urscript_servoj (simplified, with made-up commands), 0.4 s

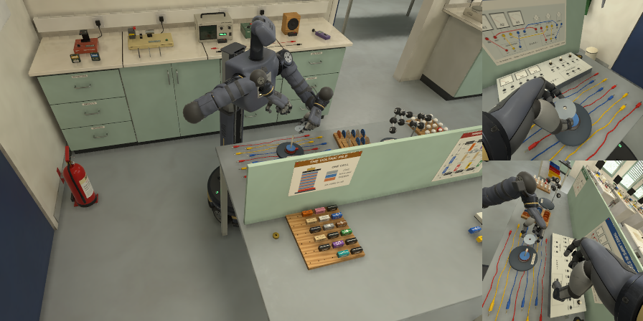R joints 133 76 -93 132 -67 76 -150, 359 -210 349, -6 9 -99, 84 54 0, 40, tips 15 9 116, 15 85 117, 7 43 74, -10 40 66, -22 39 60. L joints 40 15 -32 115 70 -93 28, 401 -33 176, -45 -34 -83, -64 77 3, 30, tips 14 -15 124, 15 -75 125, 6 -44 64, -10 -41 57, -22 -41 52. Torso joints 712. Base. Camera 1008 -1283 1238, -45 56 -70, 76 65 3
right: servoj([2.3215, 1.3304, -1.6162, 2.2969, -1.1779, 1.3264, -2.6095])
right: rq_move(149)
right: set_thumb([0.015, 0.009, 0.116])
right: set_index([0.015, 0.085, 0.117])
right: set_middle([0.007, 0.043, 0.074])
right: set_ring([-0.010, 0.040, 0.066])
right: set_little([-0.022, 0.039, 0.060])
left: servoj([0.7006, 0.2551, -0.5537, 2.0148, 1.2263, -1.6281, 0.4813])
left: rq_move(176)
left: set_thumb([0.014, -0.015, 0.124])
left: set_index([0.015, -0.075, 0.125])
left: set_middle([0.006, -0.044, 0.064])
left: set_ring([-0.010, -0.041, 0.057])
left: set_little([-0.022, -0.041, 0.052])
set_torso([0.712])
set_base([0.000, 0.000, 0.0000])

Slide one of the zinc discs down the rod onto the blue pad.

right: rq_move(148)
right: set_index([0.015, 0.086, 0.117])
right: set_middle([0.007, 0.043, 0.075])
right: set_little([-0.021, 0.039, 0.059])
left: servoj([0.5215, 0.2418, -0.5293, 2.0140, 1.2310, -1.4924, 0.4753])
left: rq_move(216)
left: set_thumb([0.015, -0.023, 0.123])
left: set_index([0.016, -0.068, 0.125])
left: set_little([-0.021, -0.041, 0.052])
